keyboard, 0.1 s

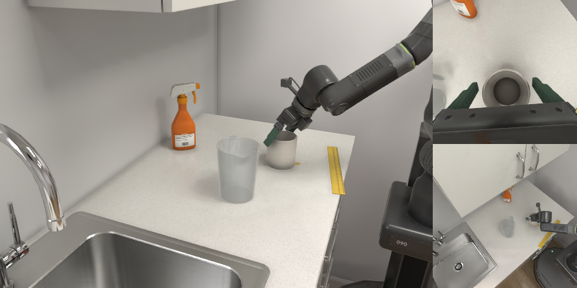R 195 466 1076, -39 85 36, 68 0 73, 110. Camera 558, 0 42 91, 100 0 0

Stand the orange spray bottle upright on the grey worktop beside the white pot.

> d2 r3 s2
